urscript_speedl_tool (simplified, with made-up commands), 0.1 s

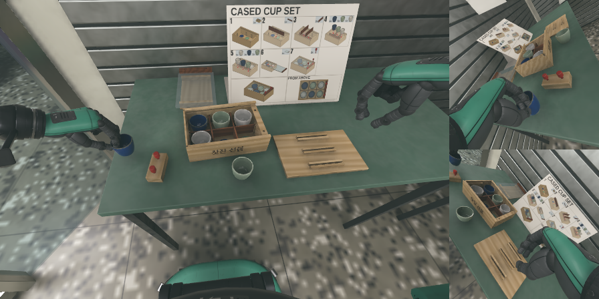R 295 254 267, 0 100 -1, -51 0 86, 13, tips 15 33 124, 24 61 125, 6 61 126, -10 40 66, -21 39 59. L -288 386 291, 18 97 13, -79 22 -58, 0, tips 16 -41 124, 24 -54 125, 7 -54 125, -9 -41 61, -19 -36 57. Base. Camera 1256, 1 81 59, 100 -2 0

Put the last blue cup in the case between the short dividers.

right: speedl(in_tool([0.000, 0.000, 0.000, 0.00, 0.00, 0.00]), a=5)
right: rq_move(221)
right: set_thumb([0.000, 0.000, 0.000])
right: set_index([0.000, 0.000, 0.000])
right: set_middle([0.000, 0.000, 0.000])
right: set_ring([0.000, 0.000, 0.000])
right: set_little([0.000, 0.000, 0.000])
left: speedl(in_tool([0.014, -0.073, -0.198, 0.00, 0.04, 0.17]), a=5)
left: rq_move(255)
left: set_thumb([0.000, 0.000, 0.000])
left: set_index([0.000, 0.000, 0.000])
left: set_middle([0.000, 0.000, 0.000])
left: set_ring([0.000, 0.000, 0.000])
left: set_little([0.000, 0.000, 0.000])
set_base([0.000, 0.000, 0.00])
